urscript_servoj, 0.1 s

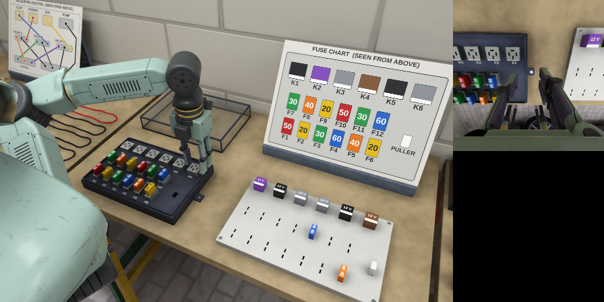R joints -65 113 68 120 59 96 -63, 587 -19 99, 0 1 -100, 2 -100 -1, 40. Torso joints 584. Base. Camera 80 -411 675, 65 39 -65, 47 -88 -5
servoj([-1.1279, 1.9764, 1.1805, 2.1021, 1.0220, 1.6793, -1.1012])
rq_move(170)
set_torso([0.584])
set_base([0.000, 0.000, 0.0000])

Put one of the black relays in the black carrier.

servoj([-0.9467, 1.9611, 1.2128, 2.0308, 1.0589, 1.6922, -1.2044])
set_base([0.000, 0.000, 0.0001])
